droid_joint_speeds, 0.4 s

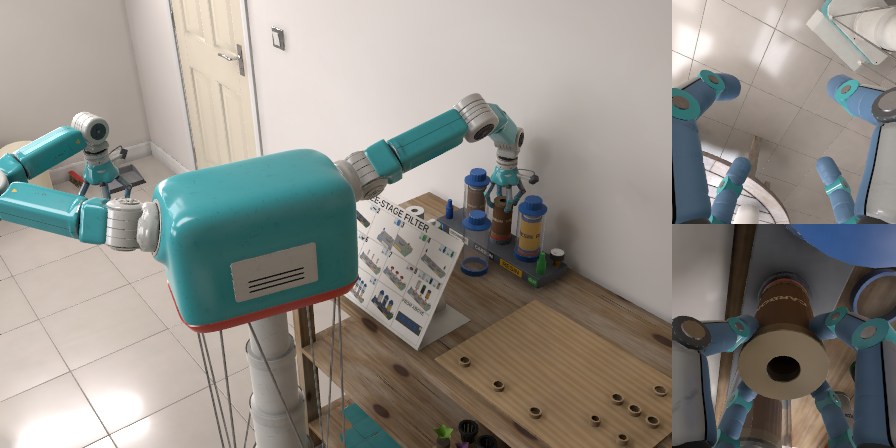R joints 35 111 -92 68 -41 53 54, 177 -790 162, 1 -1 -100, 28 96 0, 50, tips 0 -32 122, 32 0 122, 0 32 122, -32 0 122. L joints 76 79 -53 125 -73 98 -31, 355 295 346, 0 0 -100, -9 -100 0, 80, tips 0 46 123, 47 0 123, 0 -47 123, -46 0 123. Torso joints 581. Base. Camera -1408 338 1259, 80 -30 -52, -38 -92 -5

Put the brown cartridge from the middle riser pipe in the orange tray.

[0.06, 0.18, 0.13, 0.07, -0.11, 0.20, 0.06, 0.72, 0.000, -0.012, 0.009, 0.014, 0.000, 0.017, 0.000, 0.012, 0.017, -0.014, 0.000, 0.015, 0.00, 0.01, 0.00, 0.00, 0.00, 0.00, 0.00, 0.37, 0.000, 0.000, 0.000, 0.000, 0.000, 0.000, 0.000, 0.000, 0.000, 0.000, 0.000, 0.000, 0.000, 0.000, 0.000, 0.000]
